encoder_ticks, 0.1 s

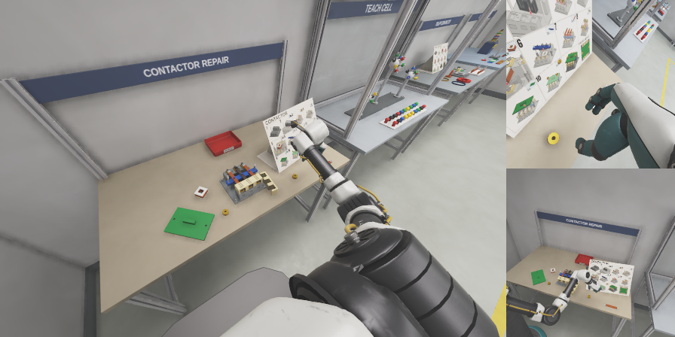R joints 16 46 84 17 -85 70, 449 -597 154, 8 11 -99, 29 -95 -8, 48, tips 15 15 124, 24 78 125, 6 78 125, -10 40 66, -21 39 59. Torso joints 455. Base. Head -32 46. Camera 59 -48 709, 59 -36 -72, -52 -85 0
2229,2576,3009,2243,1081,2841,48,15,15,124,24,78,125,6,78,125,-10,40,66,-21,39,59,455,0,0,2048,1690,2570

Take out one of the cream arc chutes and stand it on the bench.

2159,2628,3081,2359,1153,2831,48,15,14,124,23,78,125,6,78,125,-10,40,66,-21,39,59,455,0,0,2048,1690,2570
